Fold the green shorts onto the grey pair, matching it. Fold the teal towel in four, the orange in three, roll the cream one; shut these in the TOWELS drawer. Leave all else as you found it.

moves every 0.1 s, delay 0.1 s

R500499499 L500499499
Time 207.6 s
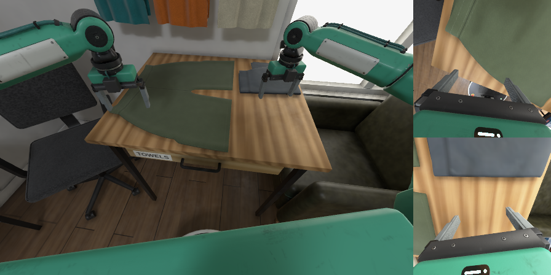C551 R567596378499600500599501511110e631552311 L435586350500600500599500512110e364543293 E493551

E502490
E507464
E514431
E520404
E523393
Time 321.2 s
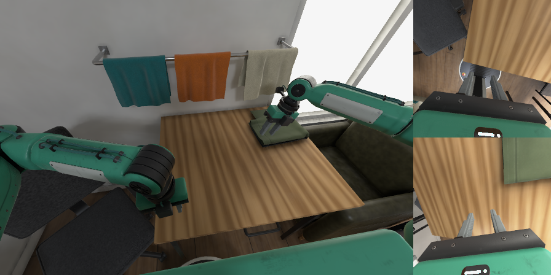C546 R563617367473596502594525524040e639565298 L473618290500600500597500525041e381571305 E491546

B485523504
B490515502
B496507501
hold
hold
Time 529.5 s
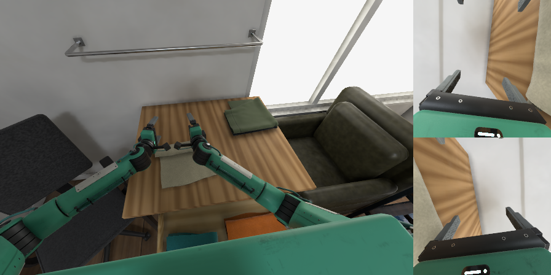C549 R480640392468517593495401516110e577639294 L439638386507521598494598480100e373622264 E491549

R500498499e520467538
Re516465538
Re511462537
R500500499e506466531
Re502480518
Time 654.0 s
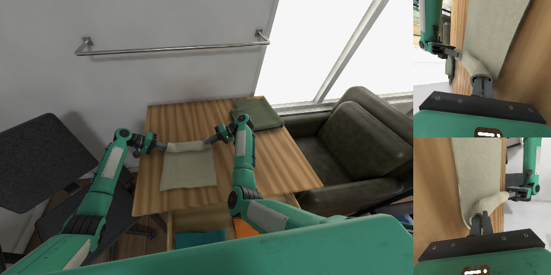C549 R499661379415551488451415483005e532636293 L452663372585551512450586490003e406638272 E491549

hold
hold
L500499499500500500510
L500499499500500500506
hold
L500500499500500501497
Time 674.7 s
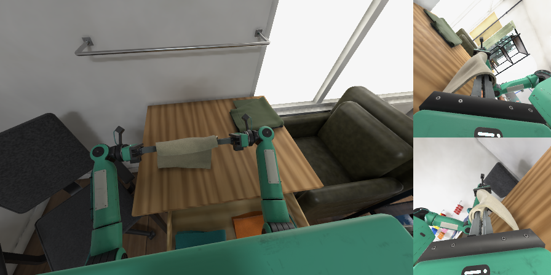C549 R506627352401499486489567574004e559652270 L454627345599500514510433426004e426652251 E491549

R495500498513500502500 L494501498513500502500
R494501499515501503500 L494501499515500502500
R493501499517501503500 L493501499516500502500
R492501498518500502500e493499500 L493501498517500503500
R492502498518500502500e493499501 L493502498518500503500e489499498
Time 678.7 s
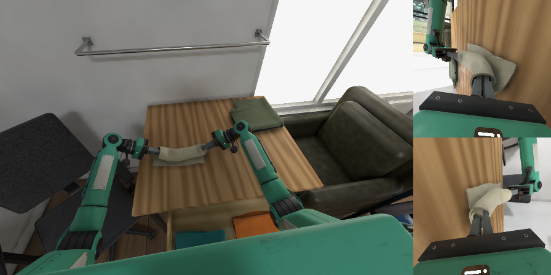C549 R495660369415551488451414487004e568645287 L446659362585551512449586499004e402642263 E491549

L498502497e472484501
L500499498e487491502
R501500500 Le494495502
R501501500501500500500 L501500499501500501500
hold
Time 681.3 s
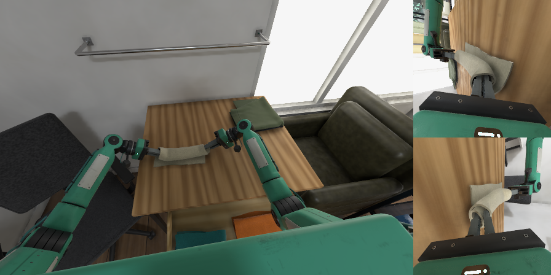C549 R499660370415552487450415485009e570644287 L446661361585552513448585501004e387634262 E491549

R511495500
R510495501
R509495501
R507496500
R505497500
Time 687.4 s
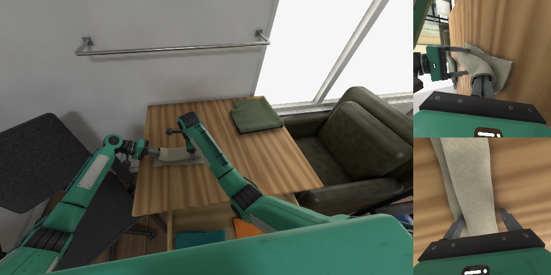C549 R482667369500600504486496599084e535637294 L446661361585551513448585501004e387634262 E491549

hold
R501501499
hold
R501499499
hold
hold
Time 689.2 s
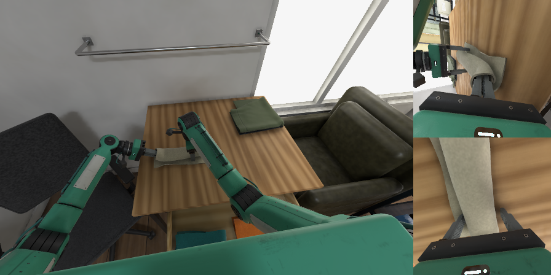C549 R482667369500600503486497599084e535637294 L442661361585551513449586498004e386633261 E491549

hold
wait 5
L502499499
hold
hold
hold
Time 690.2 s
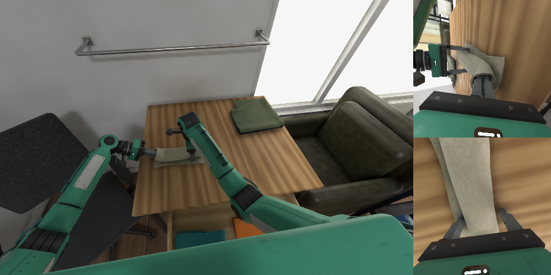C549 R482667369500600503486497599084e535637294 L442661361585551512449586498004e386633261 E491549

hold
L501499500500500500510
L501499500500500500505
hold
hold
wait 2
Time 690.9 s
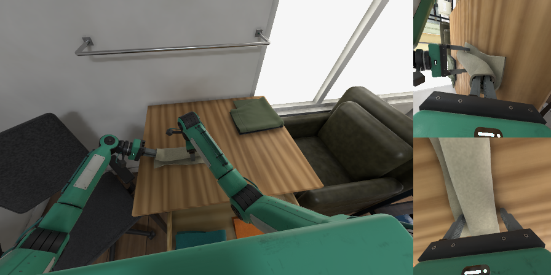C549 R482667369500600503486497599084e535637294 L442661361585551512449586498009e386633261 E491549

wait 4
L500499499
L498499499
L497498498499499501500
L496498498
L495498498499499500500
L494498498499499500500
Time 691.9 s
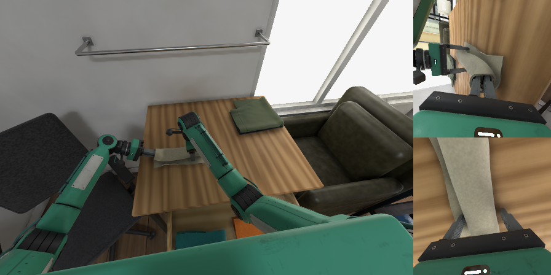C549 R482667369500600503486497599084e535637294 L440661360585552513448586496009e385633261 E491549

L494497498499499500500
L493496498
L491495498
L490495498
L490495498
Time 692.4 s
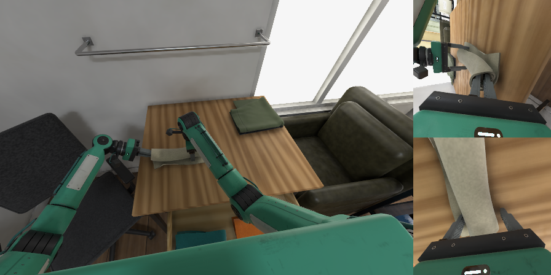C549 R482667369500600503486497599084e535637294 L435659360585552513449586495009e382632260 E491549

L490495498
L490494498
L491495498
L492495498
L494496498
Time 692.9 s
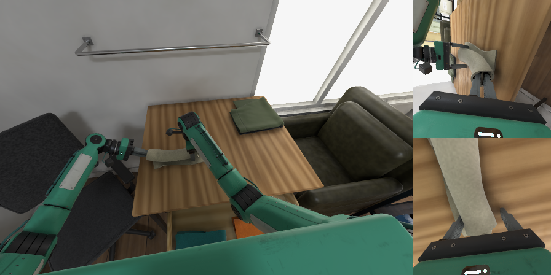C549 R482667369500600503486497599084e535637294 L430657359585552513449586495009e380630259 E491549

L496497498
hold
hold
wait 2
L503499500
L505500500
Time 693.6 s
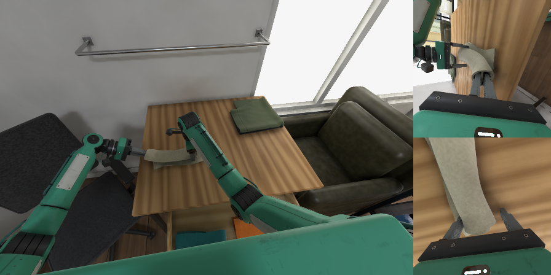C549 R482667369500600503486497599084e535637294 L428656359585552513449586495009e379630259 E491549

L507501500
L509502500
L510502500
L511502500
L511502501
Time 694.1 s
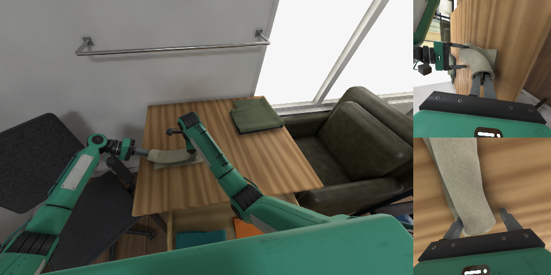C549 R482667369500600503486497599084e535637294 L433658359585552513449586495009e382631259 E491549

L512502501
L512502501
L512503500
L510502500
L509502500499501500500
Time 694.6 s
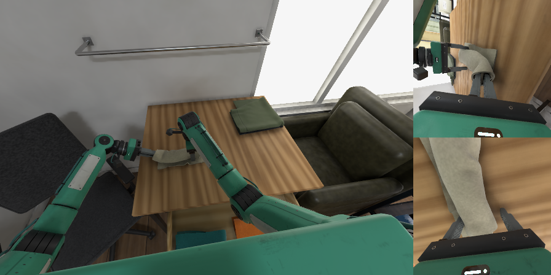C549 R482667369500600503486497599084e535637294 L438660360585552513449586495009e384633260 E491549

L508501501
L507501500500500500500
hold
hold
hold
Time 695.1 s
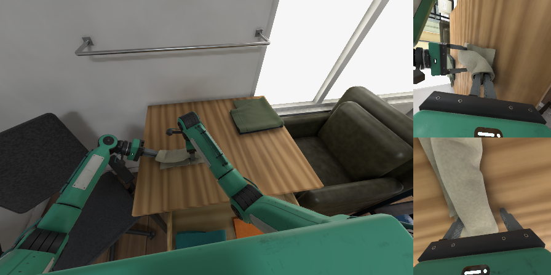C549 R482667369500600503486497599084e535637294 L441661360585552512449586494009e385633261 E491549

hold
R501498499500500500500
R501496499499500500500
R501494499
R501494499
hold
L500499499
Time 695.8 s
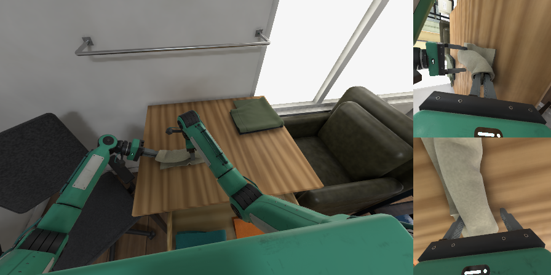C549 R482666368500600502486498599084e534637294 L441661360585552512449586494009e385633261 E491549

R501499499 L498499499
R501499499499500500492 L497499499
R501499498498500500500 L498499499
R501499498498500500492 L498498499
R501499498497500499500 L498498499
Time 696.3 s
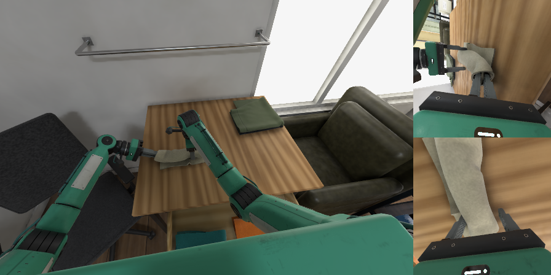C549 R482665368500600500486500599068e534636295 L439661360585552512449586494009e385633261 E491549

R501499498497500499492 L499499499
R501499498497500500500
R502500498496500500492
R502500498496500500500
R501500497496500499494
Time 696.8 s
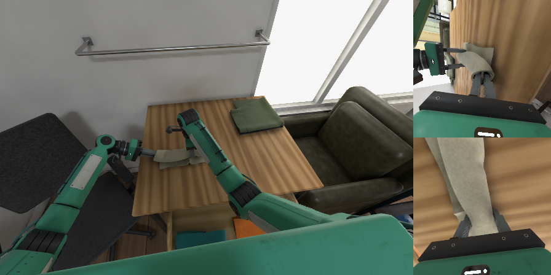C549 R482666367501600494486506599052e533634297 L438661360585552512449586494009e385633261 E491549

R501500497497500499500
R501499498498500500495
R501499499498500500500
R501500499497500500494
R501500499497500500500
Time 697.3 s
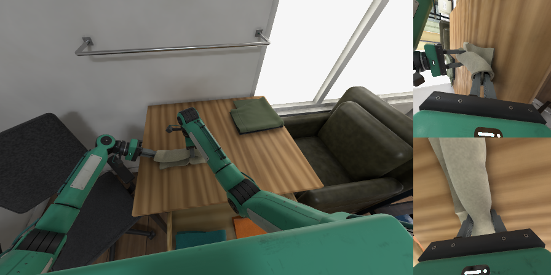C549 R482666367502599489486511598036e532633298 L439661360585552512449586494009e385633261 E491549

R501500499498500500493
R501500498498500500500
R501501498
R501501498499500499500
hold
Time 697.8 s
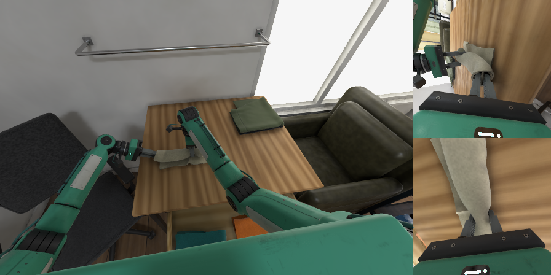C549 R482666367502599485486515598031e531632299 L439661360585552512449586494009e385633261 E491549

R501500499500500500500
hold
R501500499500500500497
hold
R501500499500500500497
hold
R502501499500500500497
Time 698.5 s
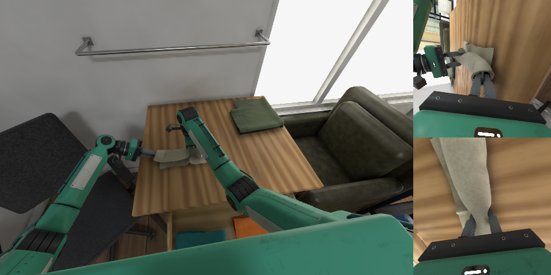C549 R482666367502599485486516598028e531632299 L439661360585552512449586494009e385633261 E491549

hold
R502501499500500500497
L501499499500500500505
R501500499500500500497
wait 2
R502501498500500500497
hold
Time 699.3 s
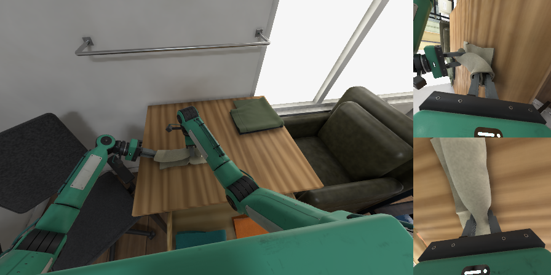C549 R482666367502599484486516598027e531632299 L439661360585552512449586494014e385633261 E491549

hold
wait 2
L499498499
L497498499
L496498499499499500500
L496498498
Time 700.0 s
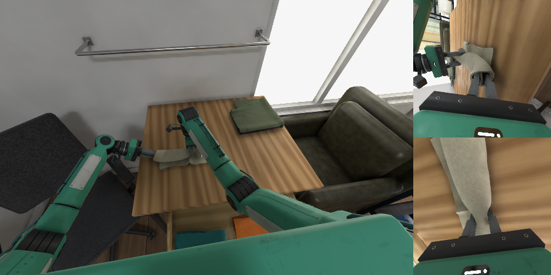C549 R482666367502599484486516598027e531632299 L438660360585552512449586494014e384633260 E491549

L495498498
L494497498
L493497499
L493497499
L493497498
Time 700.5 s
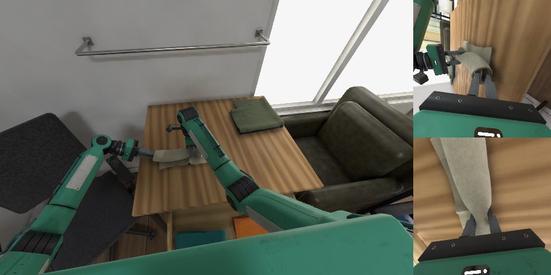C549 R482666367502599484486516598027e531632299 L435660360585551512449586493014e383632260 E491549

L493496498
L492496498
L492497498
L493497498
L494497498
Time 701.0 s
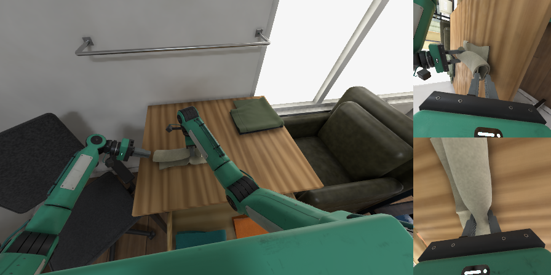C549 R482666367502599484486516598027e531632299 L430658359585552512449586493014e381631259 E491549

L495497498
L496498498
hold
hold
hold
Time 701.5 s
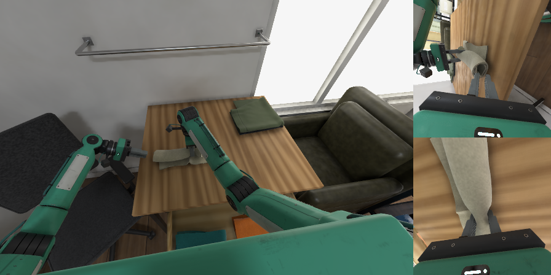C549 R482666367502599484486516598027e531632299 L427658358585552512449586493014e380630258 E491549

L501497500
R501501499e500496500 L501494500e499494503
Re500492499 L501490499e499489503
Re500488498 L501487499e500486502
Re501486498 L501484499e502484502
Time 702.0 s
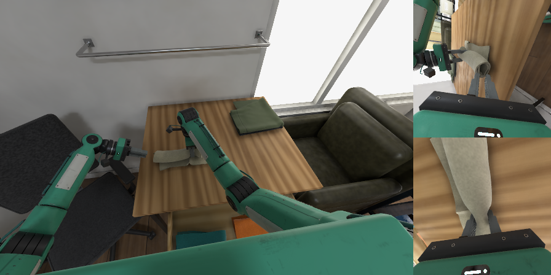C549 R482669367502599484486516598027e531632298 L427657358585552512449586493014e379630259 E491549

R501502499e501484498 L501482499e502482503
Re501482498 L502481499e502480503
Re501482498 L501481499e501480503
Re501483499 L501481499e501481503
Re500484499 L501482500e501483503
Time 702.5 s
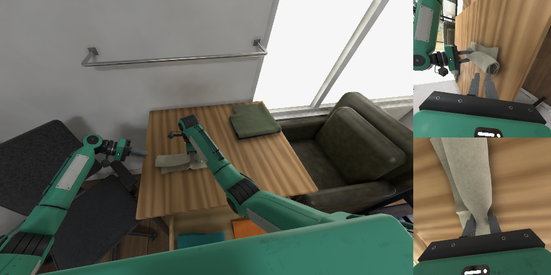C549 R482679367502599484486516598027e531634297 L427658358585552512449586493014e379630259 E491549

R501500499e500487500 L501485500e502486503
Re500490500 L501490499e502490503
L501494499e501495502
hold
hold
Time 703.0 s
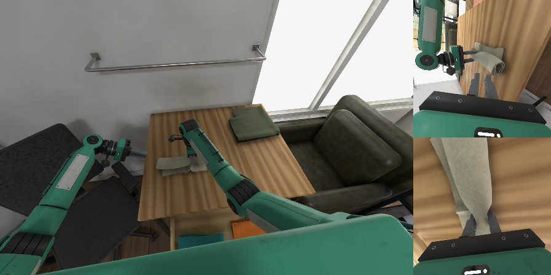C549 R482683367502599484486516598027e531634297 L427658359585552512449586493014e379630259 E491549

hold
L502499500497496502505
L503500500495493503511
L503501500494491504500
L503500501494490505505
L503500501493489506500
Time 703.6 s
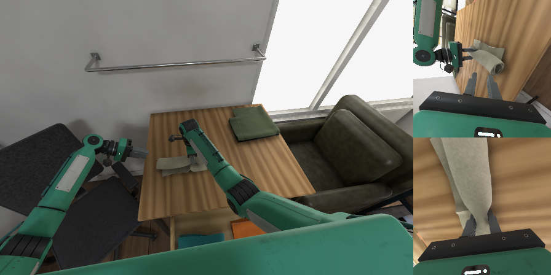C549 R482683367502599484486516598027e531634297 L428658359582555516447583483025e378630257 E491549

L504501501493489506505
L505501501492488506500
L505501501492488506505
L505501501492488506500
L505502501492488506505
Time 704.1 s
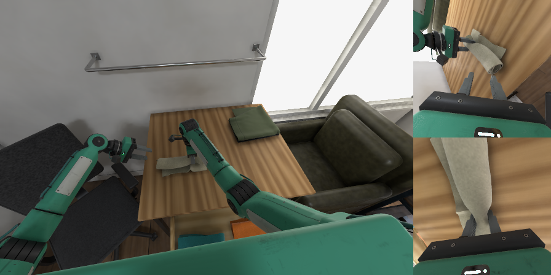C549 R482683367502599484486516598027e531634297 L429659360570567524444573460040e376629255 E491549

L504502501492487506500
L505501500492487506505
L505501500492488506500
L505501501492489506505
L506502501492488506500
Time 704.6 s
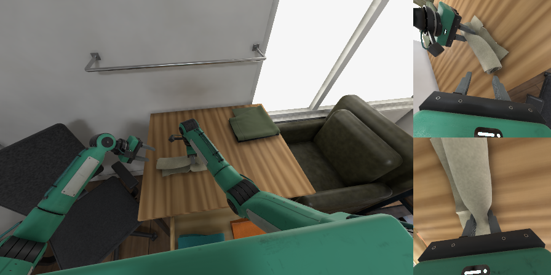C549 R482683367502599484486516598027e531634297 L431661361556578528449559438050e376628256 E491549

L507503500492487506505
L509503500492487507500
L509503501492488507505
L509504501491487507500
L510505500491486507504
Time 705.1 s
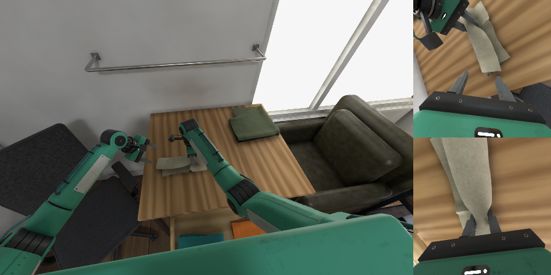C549 R482683367502599484486516598027e531634297 L435663361540588526460543419065e379629261 E491549

L510504500491486507500
L510504500491487506505
L510504500491487506500
L511505499491487507505
L510505499492488507500
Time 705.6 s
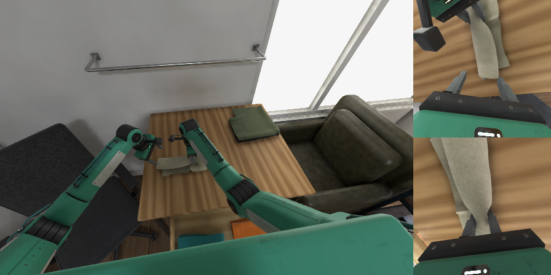C549 R482683367502599484486516598027e531634297 L439666362524595519478524406074e387629269 E491549

L509505500492488506505
L509505499492488506500
L508505499492489506505
L507505499493489506500
L507505499494490505500
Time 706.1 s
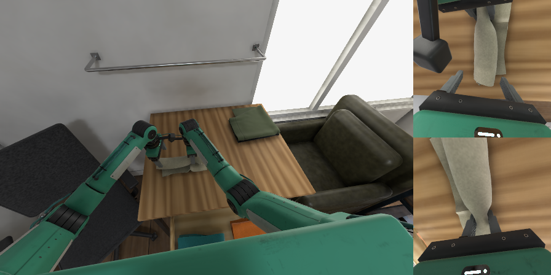C549 R482683367502599484486516598027e531634297 L444669362508599507500507400089e397630278 E491549

L506506499496493504500
L505508499497496502500
L503510499
L503511500499499501500
L503512499499498501500
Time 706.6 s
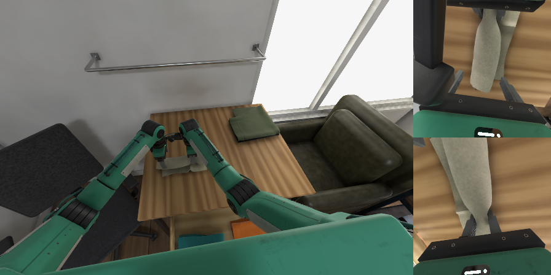C549 R482683367502599484486516598027e531634297 L446674362503600501510501400089e402630280 E491549

L503512499499498501500
L503511499499498501500
L503510500499498501500
L502508499
L502506499499499501500
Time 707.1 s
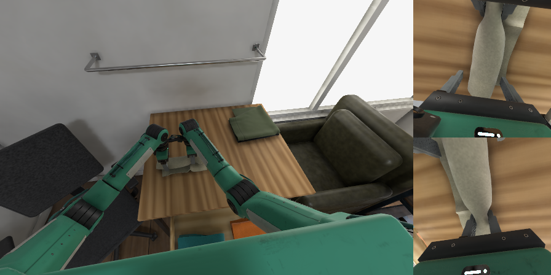C549 R482683367502599484486516598027e531634297 L447680362501600499513499401089e404631280 E491549

hold
hold
hold
L500499499500500500491
L500500499499500500482
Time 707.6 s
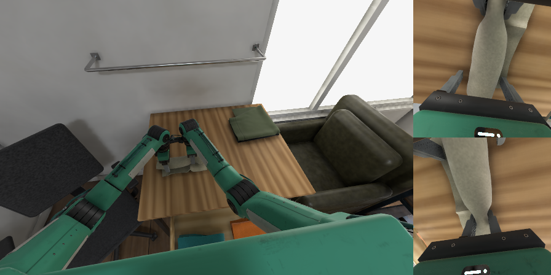C549 R482683367502599484486516598027e531634297 L448682362500600498514498401081e405632280 E491549

L500500499498500500500
L501499499498500500491
L501499499498500499500
L501500499498500499490
L501500499498499500500
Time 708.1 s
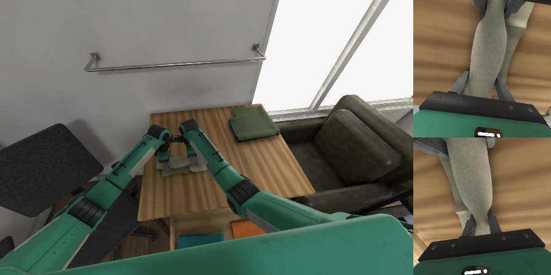C549 R482683367502599484486516598027e531634297 L447682361501600494514494401053e405631281 E491549

L501500498498500500493
L501500498497500500500
L500501499497500500492
L500501500497500499500
L501500499497500499492
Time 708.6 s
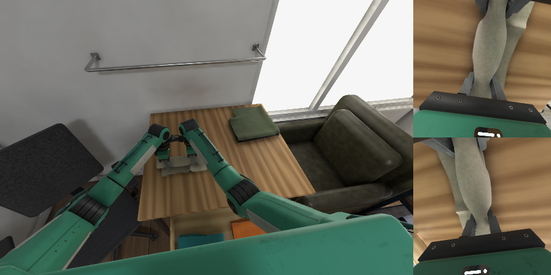C549 R482683367502599484486516598027e531634297 L447683361502599489514489402037e407630283 E491549

L501500499497500500500
L500500499497500500500
L500500499
hold
hold
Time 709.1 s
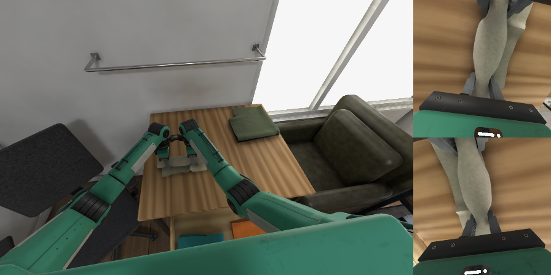C549 R482683367502599484486516598027e531634297 L448683361503599485514485402031e408630285 E491549

L500500499500500500497
hold
L500500499500500500497
L501500499500500500497
L501500498500500501497
L500500498500500501497
